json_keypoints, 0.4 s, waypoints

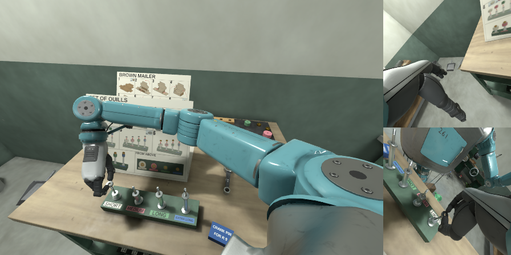R 498 -63 921, 0 0 -100, -75 66 0, 6, tips 18 32 107, 18 60 108, 7 45 63. L 516 235 1001, 0 0 -100, -100 0 0, 96, tips 15 12 123, 21 -106 124, 4 -106 125. Base. Head -46 36. Camera 157 -63 1308, 56 -58 -59, -72 -70 0
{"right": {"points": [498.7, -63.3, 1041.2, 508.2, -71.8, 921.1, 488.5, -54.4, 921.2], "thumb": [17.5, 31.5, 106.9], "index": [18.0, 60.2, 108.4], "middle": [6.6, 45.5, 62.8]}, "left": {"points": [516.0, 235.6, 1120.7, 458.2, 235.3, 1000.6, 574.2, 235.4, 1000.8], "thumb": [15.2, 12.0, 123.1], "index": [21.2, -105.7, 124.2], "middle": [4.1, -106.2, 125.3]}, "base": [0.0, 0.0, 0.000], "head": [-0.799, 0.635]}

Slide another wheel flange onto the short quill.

{"right": {"points": [501.3, -66.0, 1032.9, 506.3, -70.1, 912.6, 491.3, -56.9, 913.2], "thumb": [17.6, 35.9, 103.9], "index": [19.1, 54.1, 105.3], "middle": [6.6, 45.1, 63.1]}, "left": {"points": [516.0, 235.8, 1120.6, 458.2, 235.4, 1000.5, 574.2, 235.6, 1000.7]}, "head": [-0.796, 0.635]}
